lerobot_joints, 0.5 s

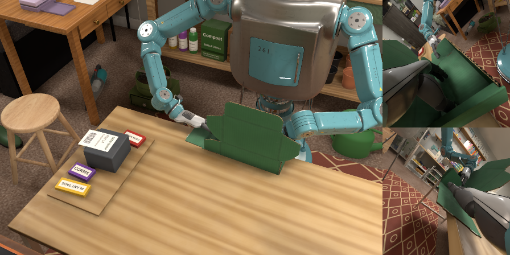R joints 49 59 -71 97 131 -37 -92, 433 -169 679, 6 40 -92, 13 91 40, 30, tips 56 104 74, 27 144 97, 4 153 102. L joints 52 31 -50 101 73 -73 -40, 469 73 733, 1 -1 -100, -2 100 -1, 76, tips 15 -1 124, 21 -92 125, 4 -91 125. Torso joints 186. Base. Camera 1398 247 1728, -66 -32 -68, -42 91 -2
{"right_j1.pos": 49.5, "right_j2.pos": 58.8, "right_j3.pos": -70.6, "right_j4.pos": 97.0, "right_j5.pos": 131.5, "right_j6.pos": -37.3, "right_j7.pos": -92.2, "right_grip.pos": 31, "right_thumb_x.pos": 55.8, "right_thumb_y.pos": 103.9, "right_thumb_z.pos": 74.2, "right_index_x.pos": 27.1, "right_index_y.pos": 143.7, "right_index_z.pos": 96.6, "right_middle_x.pos": 4.0, "right_middle_y.pos": 153.1, "right_middle_z.pos": 101.8, "left_j1.pos": 52.5, "left_j2.pos": 31.2, "left_j3.pos": -50.3, "left_j4.pos": 101.5, "left_j5.pos": 72.6, "left_j6.pos": -72.8, "left_j7.pos": -40.2, "left_grip.pos": 79, "left_thumb_x.pos": 15.2, "left_thumb_y.pos": -0.9, "left_thumb_z.pos": 124.4, "left_index_x.pos": 21.5, "left_index_y.pos": -91.6, "left_index_z.pos": 125.3, "left_middle_x.pos": 4.1, "left_middle_y.pos": -91.5, "left_middle_z.pos": 125.4, "t1.pos": 186.4, "forward.pos": 0.0, "left.pos": 0.0, "turn_left.pos": 0.0}

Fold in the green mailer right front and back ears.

{"right_j1.pos": 59.9, "right_j2.pos": 63.3, "right_j3.pos": -74.5, "right_j4.pos": 93.5, "right_j5.pos": 124.7, "right_j6.pos": -37.5, "right_j7.pos": -77.1, "right_grip.pos": 31, "right_thumb_x.pos": 55.7, "right_thumb_y.pos": 104.0, "right_thumb_z.pos": 74.2, "right_index_x.pos": 27.2, "right_index_y.pos": 143.6, "right_index_z.pos": 96.6, "right_middle_x.pos": 4.1, "right_middle_y.pos": 153.7, "right_middle_z.pos": 101.6, "left_j1.pos": 51.8, "left_j2.pos": 30.9, "left_j3.pos": -50.6, "left_j4.pos": 100.0, "left_j5.pos": 72.4, "left_j6.pos": -72.0, "left_j7.pos": -41.4, "left_grip.pos": 63, "left_thumb_x.pos": 13.1, "left_thumb_y.pos": -8.4, "left_thumb_z.pos": 125.2, "left_index_x.pos": 21.7, "left_index_y.pos": -92.0, "left_index_z.pos": 125.4, "left_middle_x.pos": 2.3, "left_middle_y.pos": -95.2, "left_middle_z.pos": 126.5, "t1.pos": 185.5, "forward.pos": 0.0, "left.pos": -0.2, "turn_left.pos": 0.0}
